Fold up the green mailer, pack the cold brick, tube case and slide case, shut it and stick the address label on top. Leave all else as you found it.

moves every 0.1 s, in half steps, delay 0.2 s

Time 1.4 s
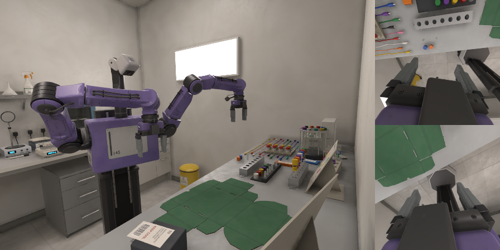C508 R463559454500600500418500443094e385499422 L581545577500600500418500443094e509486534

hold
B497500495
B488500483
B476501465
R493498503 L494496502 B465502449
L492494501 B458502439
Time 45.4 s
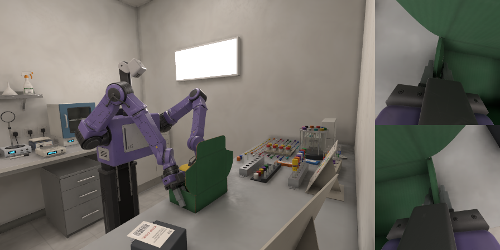C508 R495612447537583459431495427015e430495469 L533608488543583464432502426022e516504567

L509506501
L509510501
L508516499504498494494
L508524499
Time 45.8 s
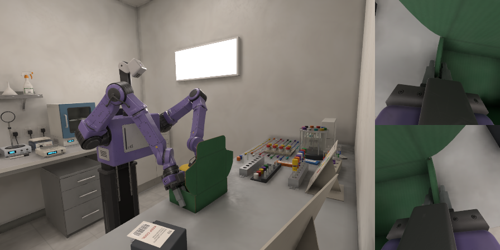C508 R495612447537583459431495427015e430495469 L533609488544582463432503427017e516504567

L506534500
L506540498504500498500
L504540498
L504538498
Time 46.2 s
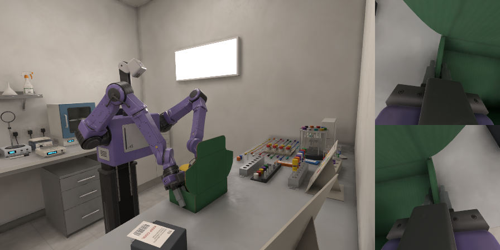C508 R495612447537583459431495427015e430495469 L534610488545581463433504426016e516505566

hold
hold
hold
hold
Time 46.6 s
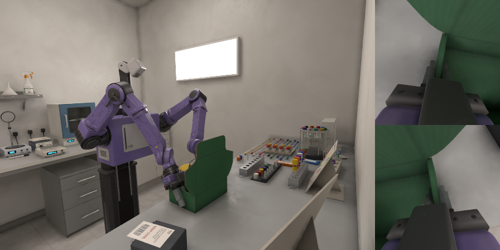C508 R494612447537583458431495428015e430496469 L533612488544583466433504426017e516506564

L507530497
hold
L507532497
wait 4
L507510495497500493510
L507490495497500493504
L509482496
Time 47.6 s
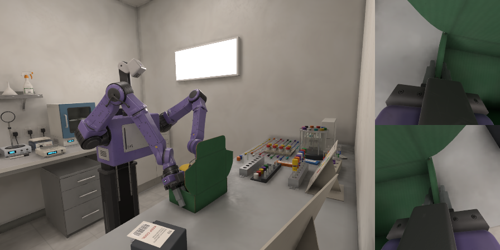C508 R494612447537583458431495428015e430496469 L533612488543584466433504426016e516506564

L509478496498500490490
hold
hold
L506504498
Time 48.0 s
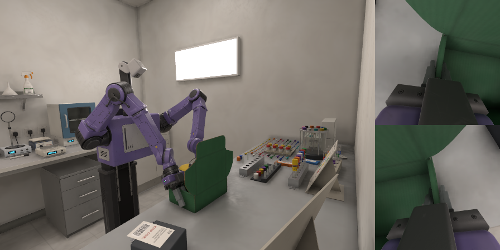C508 R494612447538583459431495428016e430495469 L533611489544583465433505426015e516505565

L506518498501500497500
L504528498
L504532498
L501538497
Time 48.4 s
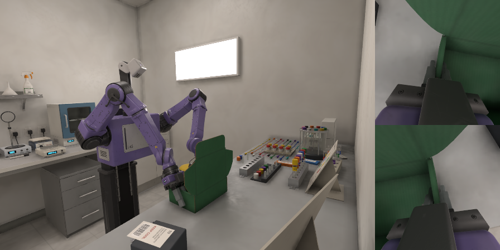C508 R494612447537583458431495428016e430495469 L534610488546582465433506426015e516505565

L502542499500500500500
L503540497497500499506
hold
hold
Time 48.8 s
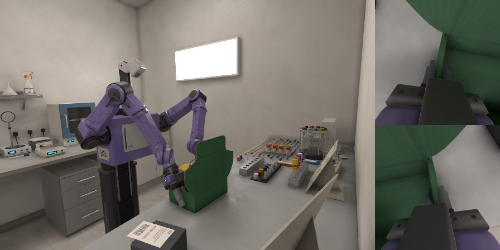C508 R494612447537583458431495428015e430495469 L534612488545583466433506426017e516506564

hold
hold
hold
hold
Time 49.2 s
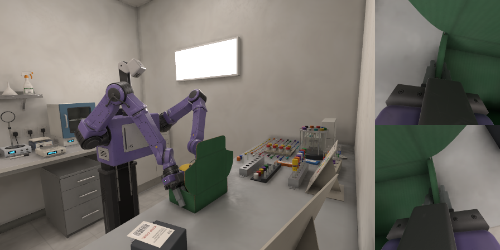C508 R494612447537583458431495428015e430496469 L533612488543583466433505426016e516506564

hold
hold
hold
hold
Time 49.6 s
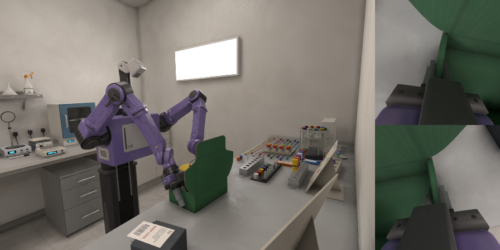C508 R494612447537583458431495428015e430496469 L533612488543583466433505426016e516506564

R508500494500496494511 L505510496494500496510
R509486492504496494516 L502486495494500500515
R503460497512498502500e455476460 L496458502500500511500e492474532
R495434504521500515500e426476423 L491432508510500519500e489464546
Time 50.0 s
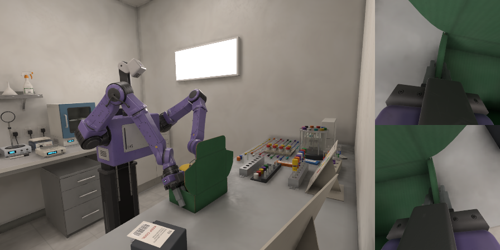C508 R494612447538583459431495428025e430495469 L533612488543584466433504426020e516506564

R481410517530500524503e402484392 L482410519521500528504e493466560
R466392523538498534500e394496388 L478396531528498536500e499478565
R452382525540498537500e396500407 L482392545532496539503e502486571
R432384524533496532500e393490437 L494406574525494533500
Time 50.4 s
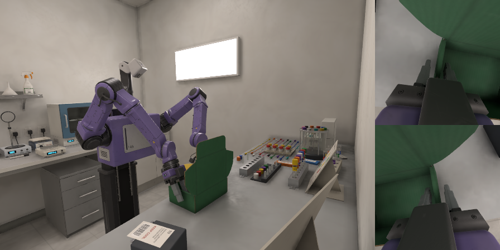C508 R494604447533588467431499427034e420492459 L533604490535589470433501426035e515502571

R411390525523494523500e385478464 L508424601514490522500
R395394525515494515500e377472482 L517438623507486512500
R395404523511496511500e382476493 L521446632503484507505
R424436515508498508500e417486498 L522450634502484506500
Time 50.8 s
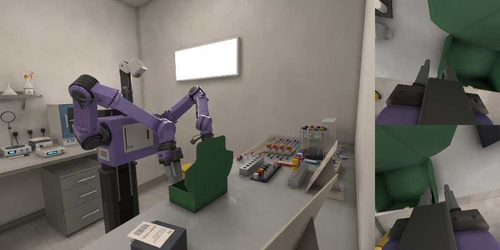C508 R484585450517597484432500426034e402490446 L532588500519597484436500424038e515499585

R459468506e457494501 L524452633504482505503
Re487500501 L524456633505482507500e479558641
L522460634505482507503e489600644
L518464636503484507500e500654639
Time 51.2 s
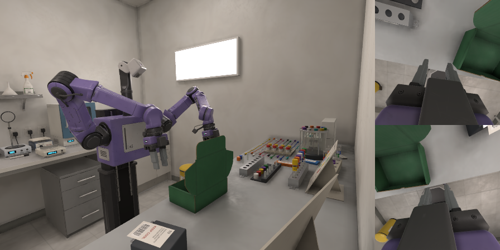C508 R470573453514598489434501425034e387487445 L535579521518597486443499418046e512500608

L516466636504484505503e503700620
L515468637504484505500
L517472638503482503503
L520474639503482503500e467670540
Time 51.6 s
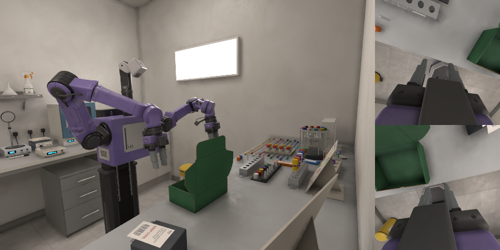C508 R470572453513599489434500425034e386487445 L538572543515598489451498413052e510522631

L518476640503482503500e452616535
L515474643506482504500e440564543
L513472644506482504505e434530545
R498500501 L509470644506482504500e426504551
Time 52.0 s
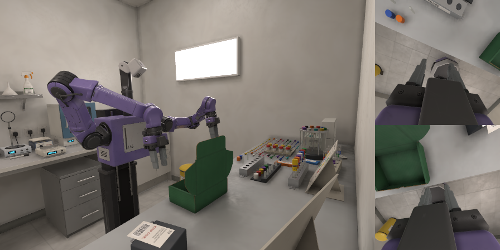C508 R470572453513599489434500425034e386487445 L541568565514599490460497409055e506553639

L506468643506482504503e420484553
L499464642504482505500e414470554
L496460640504484505503e411456551
L491458638504484505500e413452541
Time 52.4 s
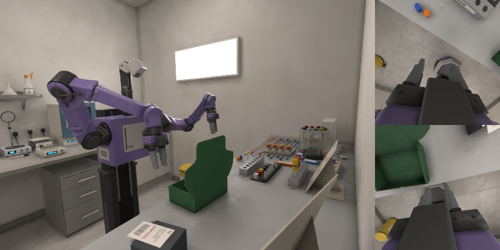C508 R470572453513599489434500425034e386487445 L543563589513599494469498405063e495557647

L489456637503484503503e416446533
L489456637503484503500e418448528
Re502500499 L489458637503482503500e424446521
L489458637504482505500e430442514
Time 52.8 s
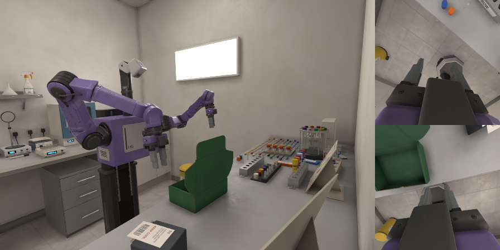C508 R470572453513599489434500425034e386487446 L542557612511599496478498402069e480550654

L488458635504482505505e434436508
L488458635504484505500e441436503
L488460627503484503500e454438498
L492470588e471456497
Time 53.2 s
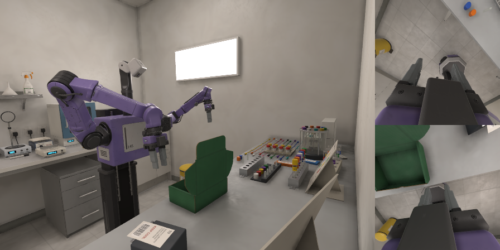C508 R470572453513599489434500425034e386487445 L540550634508600498488499401074e468541657

hold
L498496516
hold
hold
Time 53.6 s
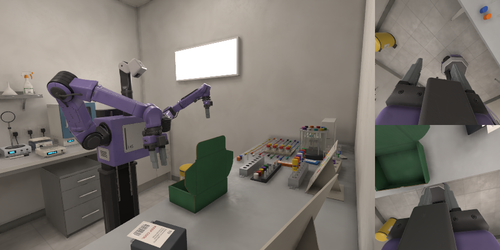C508 R470572453513599489434500425034e386487445 L538545651507600500495500400074e463533657

hold
hold
hold
R498500501
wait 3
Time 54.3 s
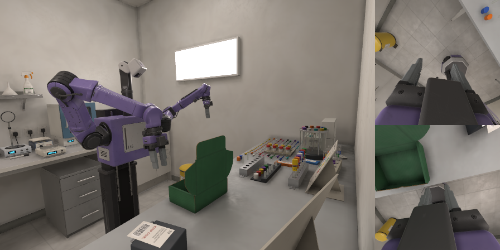C508 R470572453513599489434500425034e386487445 L538545651507600501495501400074e462533657

hold
B502500497
B508500488
B516500475
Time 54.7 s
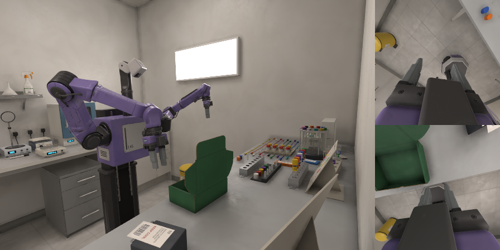C508 R470572453513599489434500425034e386487446 L538545651507600500495501400074e462533657

R502502495 L506500493 B524499463
B531499452
B537498443
L500498496 B542498435
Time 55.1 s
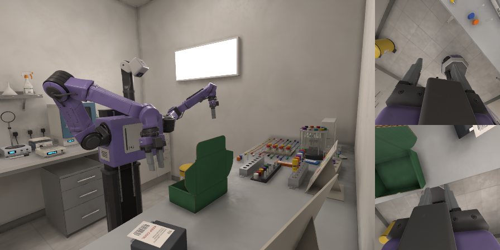C508 R467572443512599488428500431034e384487443 L552545635507600500487500401074e474533649

R497500499 L500498496 B547497429
B550497425
B551496422
B551496422
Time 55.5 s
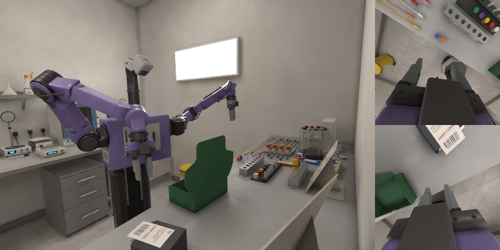C508 R459572420509599486416500446034e377487437 L579545591507600498468501405074e504533623

R496500500 B551496424
B548496428
B545497433
B540497441
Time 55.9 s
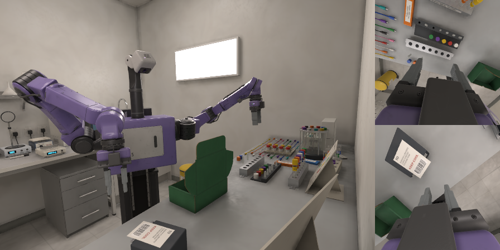C508 R443572396506599484405500467034e367487431 L600545534506600497447501415074e534533582

B534498449
R501498502 B527498458
L499498507 B520499471
R502498504 L499500507 B513499482
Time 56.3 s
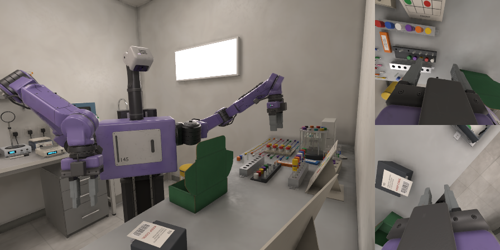C508 R427573380503599484401500484034e358487428 L606545489506600496433501426074e551533545

L499500509 B505499492
R502498504 B497499492
R502498504 B489499485
B481500472
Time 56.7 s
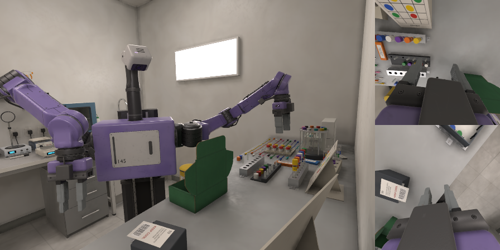C508 R423573376502599484401500489034e356487427 L607545477506600496430501429074e554533533

R497498503 L498498501 B474500460
B469501450
B463502442
L500500500 B457502435
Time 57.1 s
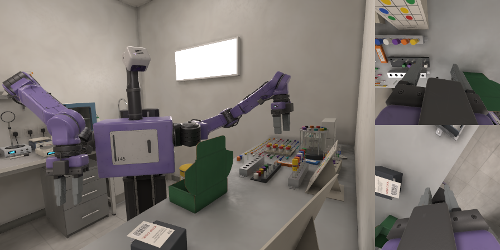C508 R414572386501599484400500496034e352487439 L604545474505600495424501434074e556533533

R499500503 L500500500 B452503430
B449504423
R499498503 B446504418
B443505417
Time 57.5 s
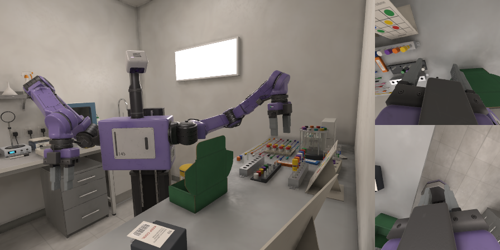C508 R393572412498599484401500515034e343487473 L597545462504600494414501450074e560533530

L500500500 B442505415
R501498502 B441505415
B442505418
B443505420
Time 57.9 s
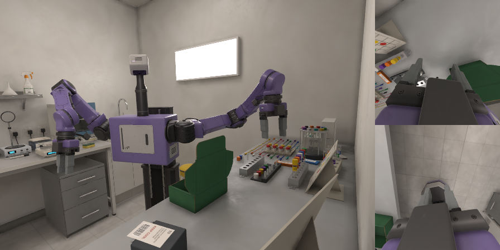C508 R374572450494599485408500538034e340487521 L584545449503600493404501472074e565533523

B446505423
B449505429
B453504435
L502502499 B457504444
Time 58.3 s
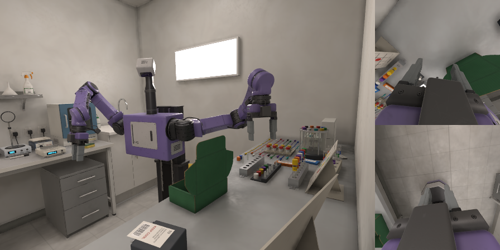C508 R365572491490599486419500559034e349487568 L568545440501600493400501496074e568533517

R501500497 B463503451
B469502460
R500502496 B476502469
L499500498 B483502477
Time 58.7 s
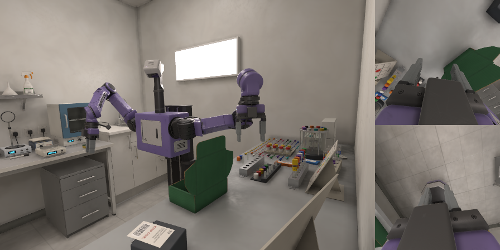C508 R366572521488599488431500572034e364487602 L557545436500600493401501513074e569533511

B490502486
R498502496 L502500499 B495501496
B493501508
B484501521
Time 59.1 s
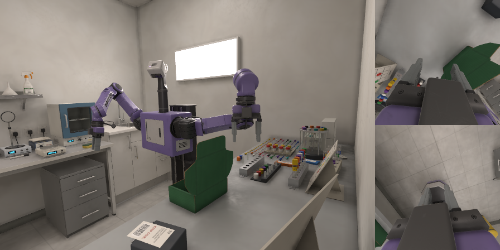C508 R368572531488599489435500576034e372487615 L554545436499600493402501519074e570533510

R504498500 B474501538
L510498509 B465499556
R508494503 B457498571
L507500506 B451497578
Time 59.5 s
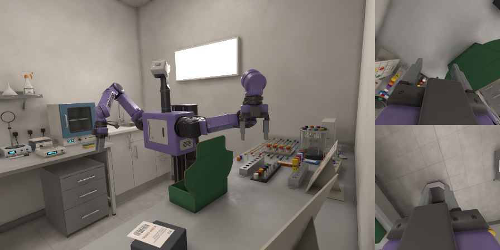C508 R376573530489599488431500572034e375487615 L568545446500600493401501513074e578533518

B448497581
R499500503500498500500 L500498504 B447496584
B447496583
L501498502500498500500 B450496577
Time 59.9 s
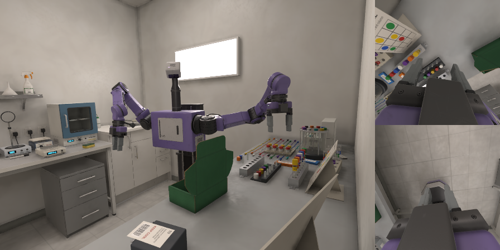C508 R403572527491599486417500556034e384487609 L609545485501600493400501492074e601533556

R500500500500500500500 B456496568
L497498497 B463497558
R495502498 L493498494500500500500 B471497544
B481498528
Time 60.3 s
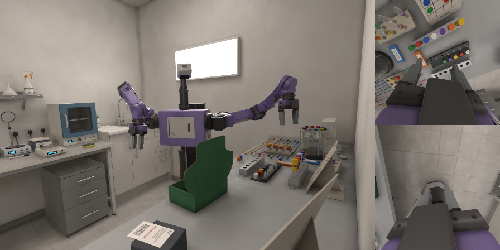C508 R430572529494599484407500537034e394487606 L640545531502600493404500471074e618533600

L495500493 B491498512
R494502496 L494500492
hold
hold
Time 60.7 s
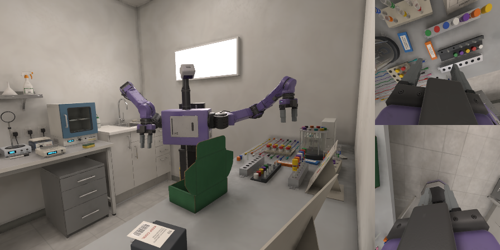C508 R439572531495599484405500530034e398487604 L647545548503600493407500464074e622533620

R501500502
hold
hold
hold
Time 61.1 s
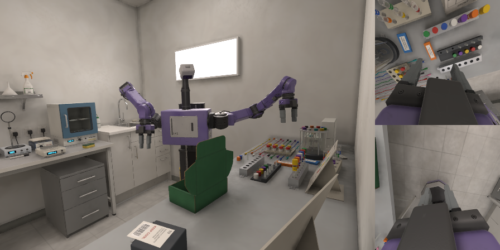C508 R438572531495599484405500531034e398487605 L647545547503600493407500464074e622533619

L528534514502494499500e498516512 B500500500
L558566530504486500500e496528521
L583594543504480500500e493536529
L592604548504478500500
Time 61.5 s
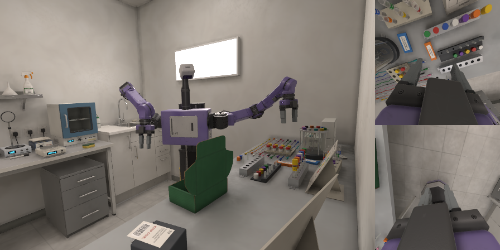C508 R438572531495599484405500531034e398487605 L650549548503600494408501462074e622535620

L594606547504478498500
L592606548506478498500
L591606546506478498500
L591606546506478500500e502578484
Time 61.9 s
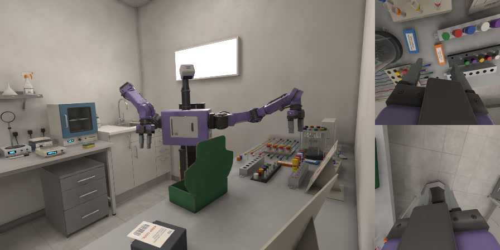C508 R438572531495599484405500531034e398488605 L663564555503600497412501452074e621541623

L591606546506478500500
L591606546506478500500
L592608548506478498500
L587600546506480498500e501556461
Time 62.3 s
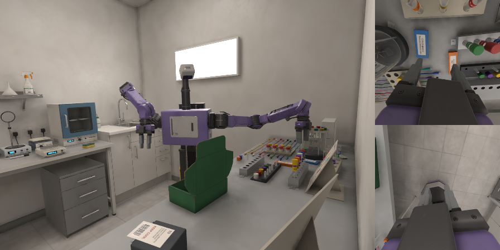C508 R438572531495599484405500531034e398487605 L678581563503600500419503441074e622553621

L562572533
L534540518
hold
hold
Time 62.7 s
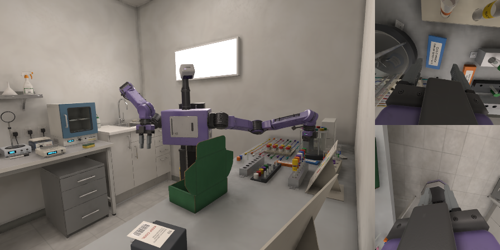C508 R438572531495599484405500531034e398487605 L691597570503600503425504434074e622562615

hold
hold
L504534500
L505566502
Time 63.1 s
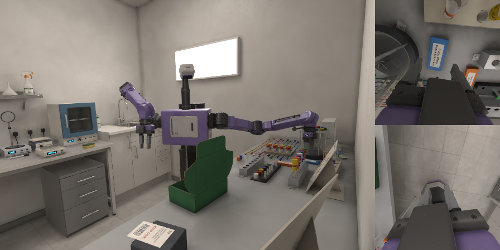C508 R438572531495599484405500531034e398487605 L692597570504600504425505434074e622563614

L506586504e488540497
L505582502e489538494
L503564503e491530495
L501546502e492522497
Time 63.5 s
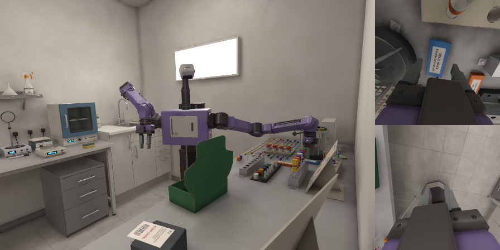C508 R438572531495599484405500531034e398487605 L692607571504600504426505433074e621566614

L501526502e496512500
L500512500
hold
hold
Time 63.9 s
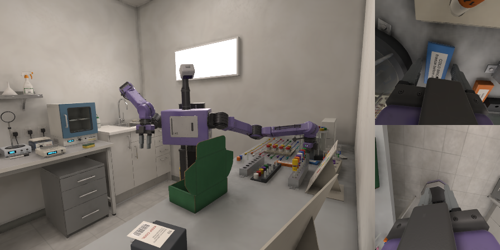C508 R438572531495599484405500531034e398487605 L693615571504600504425505434074e620570613

L500500500500500500477
hold
hold
hold
